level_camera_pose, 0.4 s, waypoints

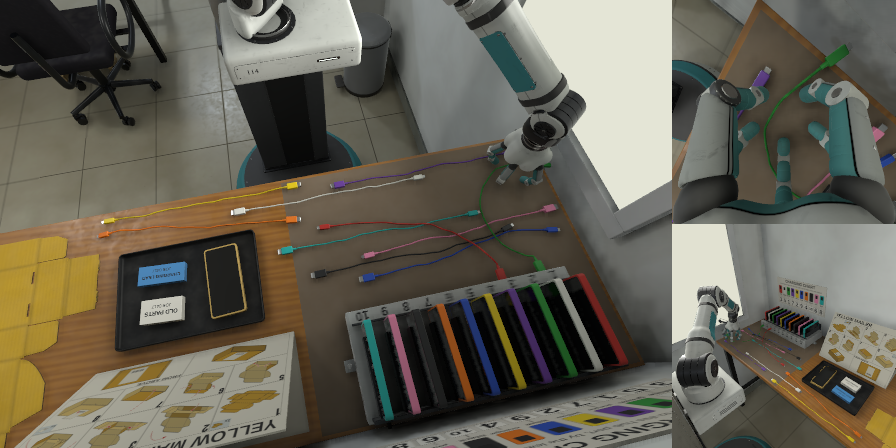R 437 753 475, 16 97 18, -10 20 -98, 67, tips 0 -41 147, 40 -13 147, 25 34 147, -25 33 147, -40 -13 147. Base. Camera 1599, -2 92 39, 100 2 0
R609688369516597518490520402067t500500500i500500500m500500500r500500500l500500500 B500500500

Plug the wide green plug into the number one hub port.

R603688368516597518490520402067t500501500m500499500
